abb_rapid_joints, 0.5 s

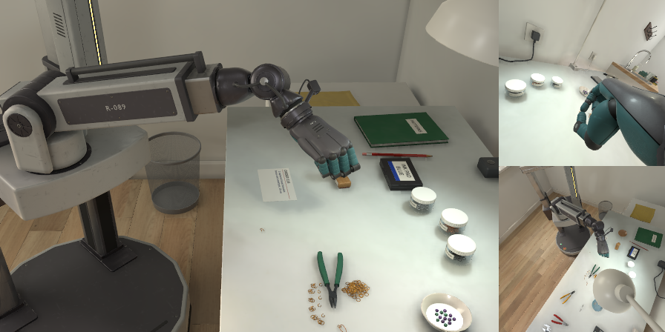R joints -32 102 34 -27 -56 49, 640 298 126, 27 17 -95, 96 -15 25, 0, tips 18 39 103, 20 53 102, 6 34 79, -9 30 72, -18 31 64. Torso joints 429. Camera 1070 -410 699, -57 60 -56, 72 69 0
MoveAbsJ [-31.6,102.0,34.3,-26.7,-55.9,48.6], vmax, fine, tool0;
g_MoveTo 0.0;
Set_thumb [17.5,39.2,103.4];
Set_index [19.8,53.4,102.3];
Set_middle [6.4,33.5,79.1];
Set_ring [-8.5,30.3,71.9];
Set_little [-17.7,31.1,63.9];
Set_torso [428.7];

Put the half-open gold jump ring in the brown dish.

MoveAbsJ [-41.8,103.3,26.1,-27.9,-56.0,49.0], vmax, fine, tool0;
Set_thumb [17.7,41.0,102.1];
Set_index [20.0,52.1,101.4];
Set_middle [6.4,33.7,78.7];
Set_ring [-8.8,29.8,70.4];
Set_little [-16.2,31.6,63.9];
